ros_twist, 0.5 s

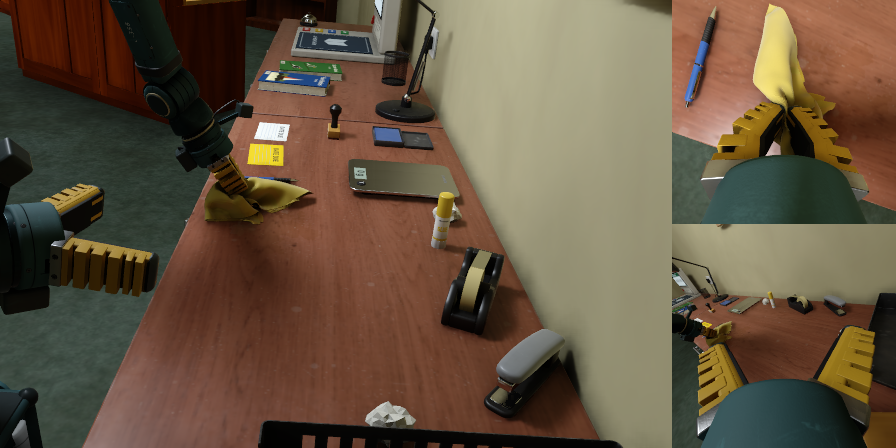R 544 -210 219, 78 62 -13, 61 -79 -8, 87. L 572 309 49, 52 14 -84, 25 -97 0, 1. Camera 711 -714 497, 4 89 -45, 100 0 8

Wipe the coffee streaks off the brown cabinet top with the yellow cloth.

right_twist: {linear: {x: 0.000, y: 0.000, z: 0.000}, angular: {x: 0.00, y: 0.00, z: 0.00}}
right_gripper: {position: 0.087}
left_twist: {linear: {x: 0.043, y: -0.204, z: 0.116}, angular: {x: 0.00, y: -0.01, z: -0.40}}
left_gripper: {position: 0.001}
